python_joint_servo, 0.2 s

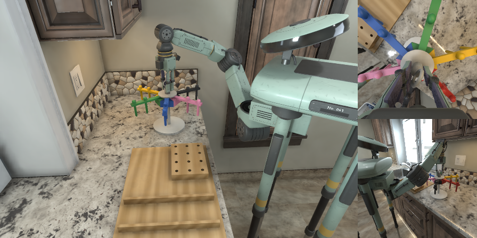R joints 49 124 -63 90 127 -112 -22, 643 59 230, 0 0 -100, 98 -20 0, 27. Torso joints 602. Base. Camera 27 841 654, 49 -70 -52, -82 -56 -2
arm.servo_j([0.848, 2.163, -1.104, 1.563, 2.213, -1.961, -0.378])
arm.gripper.move(0.027)
torso.move(0.602)
base.move(0.000, 0.000, 0.000)

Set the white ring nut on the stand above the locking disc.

arm.servo_j([0.850, 2.169, -1.107, 1.559, 2.219, -1.959, 0.071])
arm.gripper.move(0.018)
torso.move(0.601)
